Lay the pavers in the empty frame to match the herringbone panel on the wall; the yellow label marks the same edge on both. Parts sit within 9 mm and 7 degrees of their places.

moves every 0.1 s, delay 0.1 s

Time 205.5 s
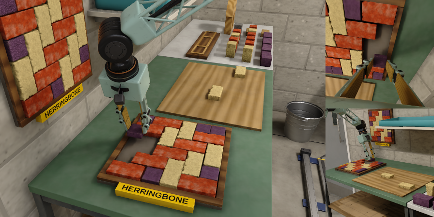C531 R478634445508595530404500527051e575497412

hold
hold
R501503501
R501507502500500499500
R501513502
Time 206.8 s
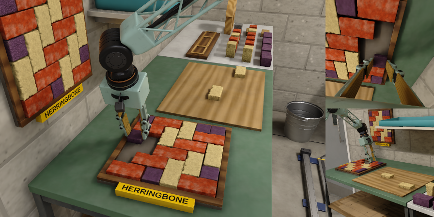C531 R478641446509595529404500527051e572501413

hold
R500500500500500500510
R500500500500500500509
hold
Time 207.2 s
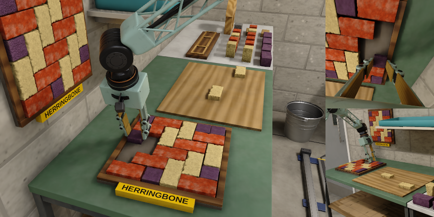C531 R478641446508595529404500527051e572501413

hold
hold
hold
R501495500
R501485500
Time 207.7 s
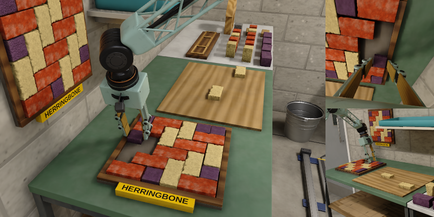C531 R478641446508595529404500527060e572501413

R507473504500500500506
R516467510
R529470519498500500500
R540479526
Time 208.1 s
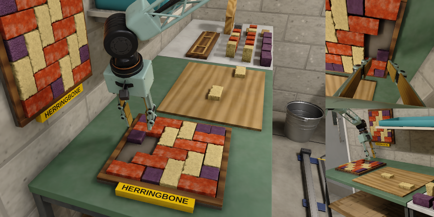C531 R482630449508595530404500527066e577494414

R547488533497501500500
R548495534497501500500
R547498537497501500500
R546500537497500499500
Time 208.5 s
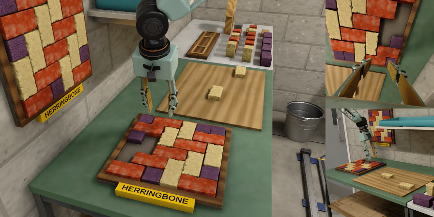C531 R501626462506596526404499527066e590479422

R546500538497500499500
R545500540497501499500
R543500541497501499500
R542500542
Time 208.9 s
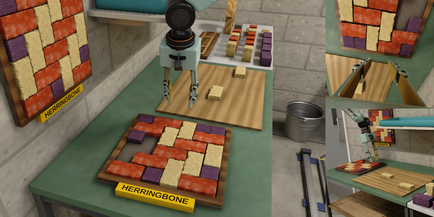C531 R519626478505597522404499527066e602470432

R541500542498500500500
R541499543498500500500
R540499545498501500500
R538499545498501499500
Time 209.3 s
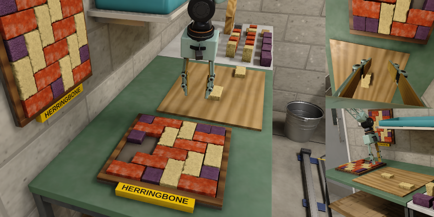C531 R536626495504598518404499527066e612465443

R537500546498501499500
R537501546498500499500
R537500547498500500500
R536499548498500500500
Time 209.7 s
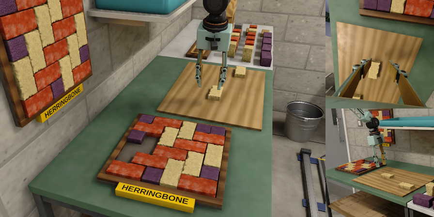C531 R552626514504599514404500528066e621463454

R534499548498501500500
R533500548
R533500548499500500500
R533500549499500500500
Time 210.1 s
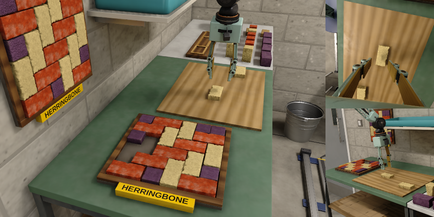C531 R566626534503599510404500528066e629463467

R534500550499500500500
R533501550498500500500
R532501549
R531500550499501500500
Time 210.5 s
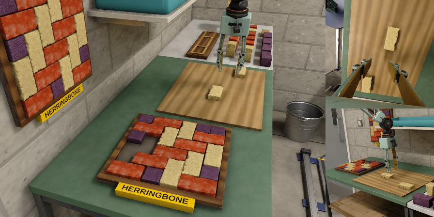C531 R580626555502600506404500528066e637466479

R531499550499501500500
R532500551499500500500
R531502551499500500500
R531505550499500500500
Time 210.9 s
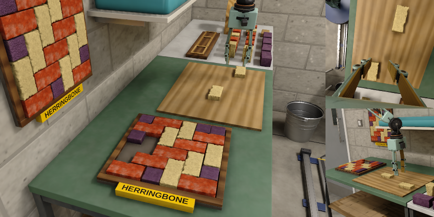C531 R593626575501600502404500528066e644471492

R528512545499500500500
R523518536500500500500
R515521525
R508519514501500500500
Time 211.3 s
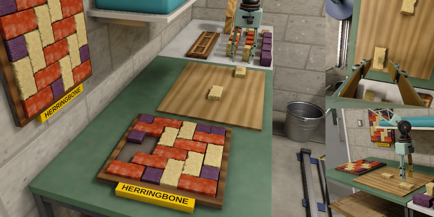C531 R603631592500600499404500528066e650479506

R503514506
R500508501
hold
hold
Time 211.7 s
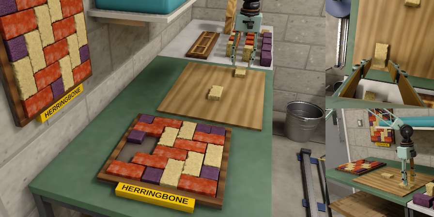C531 R604636595500600499404500528066e650483510

R500500500
hold
hold
R500506500
R499512500
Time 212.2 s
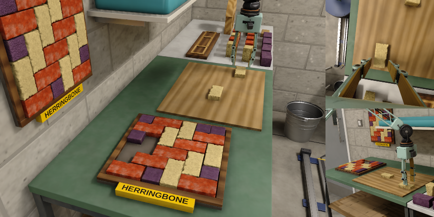C531 R605636595500600500404500528066e650483510

R499515500
R500512499
R501507499
hold
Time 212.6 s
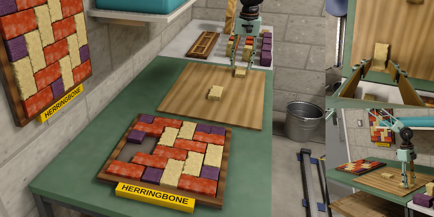C531 R604641595500600500404500528066e649485512

hold
R500500501500500500474
hold
hold
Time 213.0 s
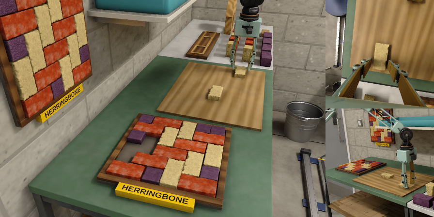C531 R604642595500600500404500528062e649486512

hold
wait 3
R500499499
R500496500
R500489500
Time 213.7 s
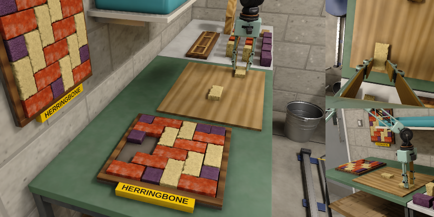C531 R604642595500600500404500528051e649486512

R499480499
R494471492
R487466483
R478470471
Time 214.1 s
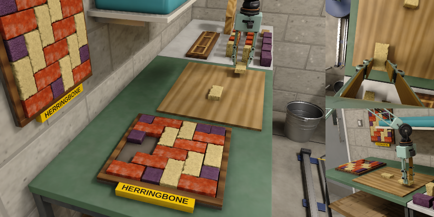C531 R603633593500600500404500528051e650482509

R472480461
R469491454
R469497452
R470500452
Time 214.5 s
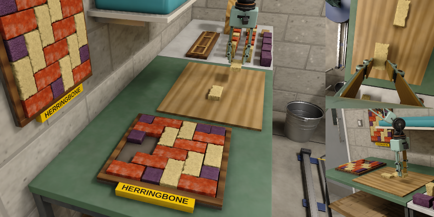C531 R592626576501600502404500528051e645473497

R471499451
R472498450
R473500450
R473500450
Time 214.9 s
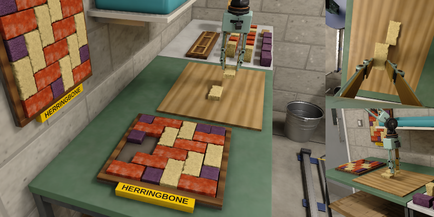C531 R580626556501600502404500528051e639468486

R473500450
R473499450
R474499449
R474499449
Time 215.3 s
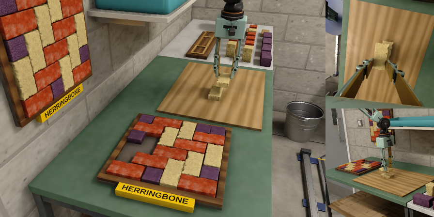C531 R569626536501600502404500528051e633465474

R474500450
R473499450
R473499450
R472499450
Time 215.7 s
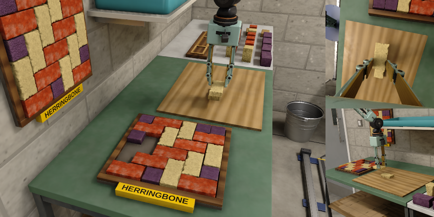C531 R558626515501600502404501528051e628462463

R471500451
R471500451
R470500452
R469499453
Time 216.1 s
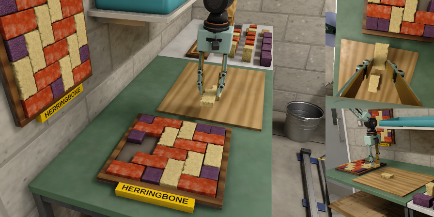C531 R546626494501600502404501528051e622461452

R467500453
R466500454
R464499456
R463499457
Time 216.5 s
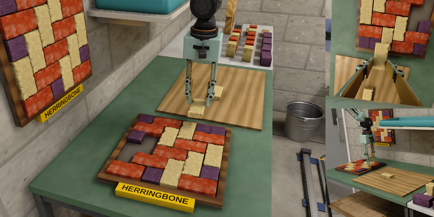C531 R533626475501600501404501528051e614463442

R461500458
R459501460
R457499462
R455499464499499502500
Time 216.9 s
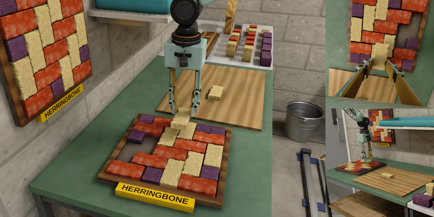C531 R517626458502600501404501528051e605467433

R454500465
R453500468
R451501470
R450503473
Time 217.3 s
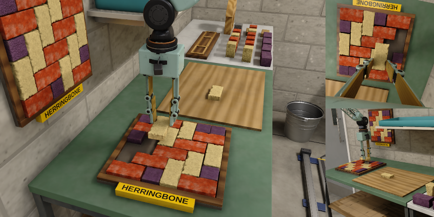C531 R498626444502600501404501528051e595475425

R450506476
R456511481
R465515486
R478517492
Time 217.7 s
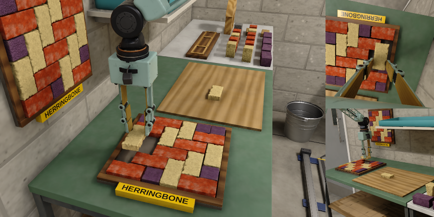C531 R480629434502600501404502528051e582488420

R487515496
R495509500
R499504501
hold
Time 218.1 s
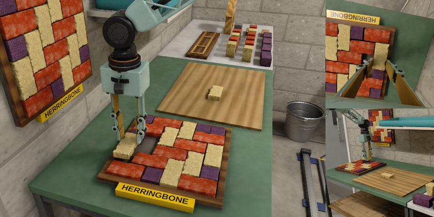C531 R474635433500600501404500528051e577494419

hold
hold
R501503501
R501507501
R501512501499500500500
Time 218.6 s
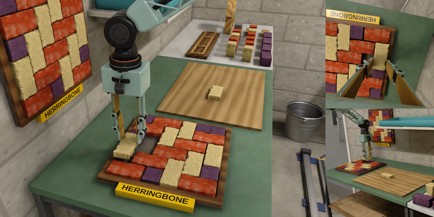C531 R475635433500600500404500528051e577494419

R500514500
R498513500
R497508500
R497503500
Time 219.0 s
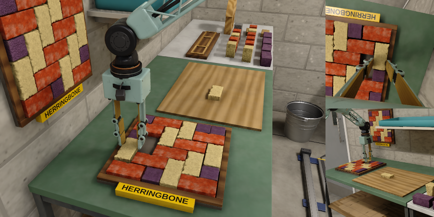C531 R475641433500600500404500528051e576497420

R499502499
hold
R500501500
hold
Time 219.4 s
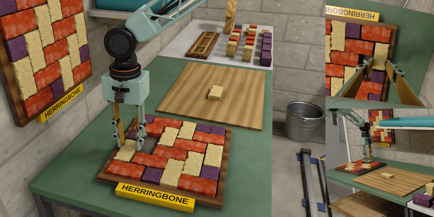C531 R474642433500600500404500527051e575498420

hold
R500500500
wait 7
R500500500500500500510
R500500500500500500509
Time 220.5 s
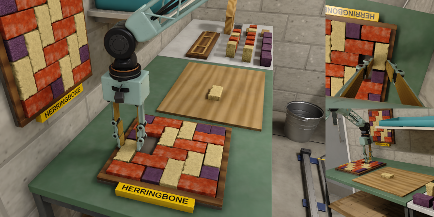C531 R474642433500600500404500528051e575498420

hold
hold
R500498500
R501489500
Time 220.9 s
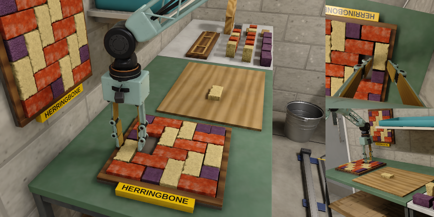C531 R474642433500600500404500528061e575498420

R504479502500500500506
R513469506
R523467511
R537473517
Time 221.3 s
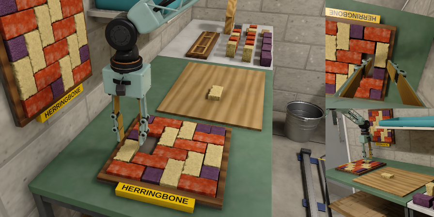C531 R476635434500600500404500528063e579493420

R545483523
R550492529500501499500
R549496532
R548500534500501498500
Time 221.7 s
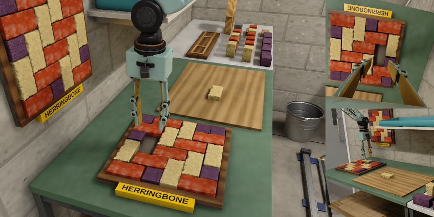C531 R493626443499600500404499528067e592478424

R546500536
R544500539
R541500541500501498500
R540500544
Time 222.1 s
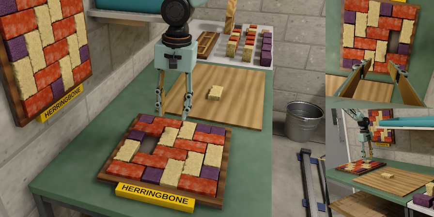C531 R512626457498600499404499529067e603469432

R539500545
R537500546501501498500
R534500547
R533500548
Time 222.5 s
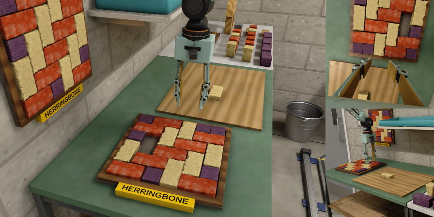C531 R528626475499600499405499530067e612465442

R532501549
R531501550501501499500
R530500551
R530500551
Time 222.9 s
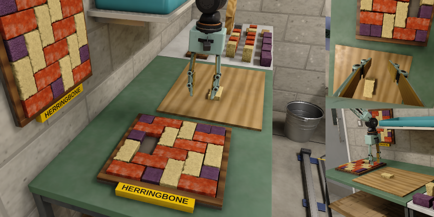C531 R541626495499600499405500531067e619464453

R529501551
R528503551502501499500
R526507549
R522514542
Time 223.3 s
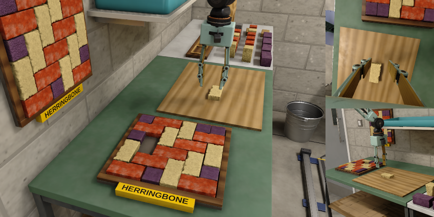C531 R553627516499600498405500532067e625464464

R517518532
R510518519
R505516510
R501510503
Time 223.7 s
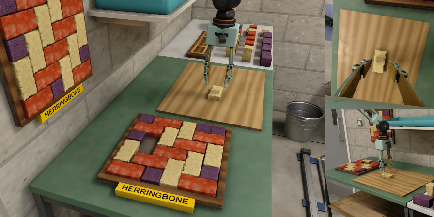C531 R561633530499600498405500532067e627468473

R500505501501501499500
hold
R500501500
hold
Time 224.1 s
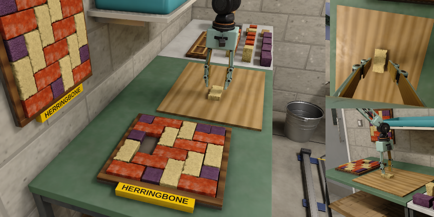C531 R561636531500600499406500533067e625470475

hold
R500506500
R501511499
R500513499
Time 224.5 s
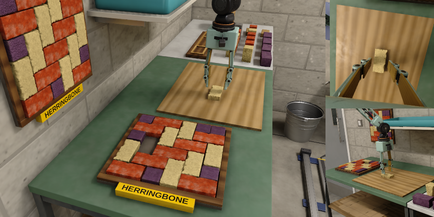C531 R561636531500600500406500533067e625470475

R500510500
R500507500501500501500
R500504500
hold
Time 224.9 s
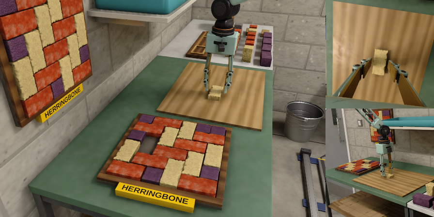C531 R561641531500600500406500533067e623472476

R499500501
R500500500500500500474
R500500500
hold
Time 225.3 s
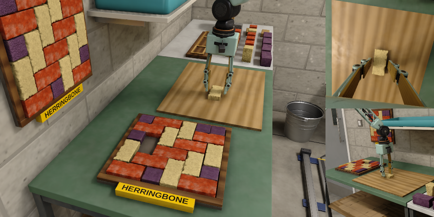C531 R561641530500600500406500533065e623472476

hold
hold
R500499500
R500497500
R500489500
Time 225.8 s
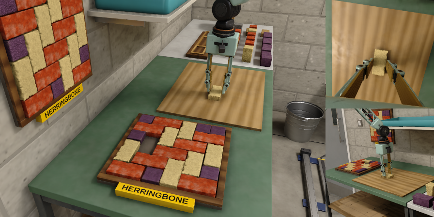C531 R561641530500600500406500533051e624472476

R499480499
R496471491
R491468480
R484473465500499499500
